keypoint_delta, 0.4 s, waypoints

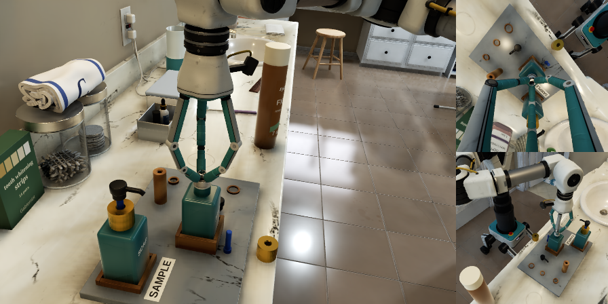R -20 339 484, 0 100 0, 11 0 -99, 9, tips 0 -12 199, 9 6 199, -8 5 199. Base. Camera 497, 4 52 85, 100 -7 0

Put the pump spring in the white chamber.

R500499500499501505500501496t500499500i501501500m499501500 B500500500
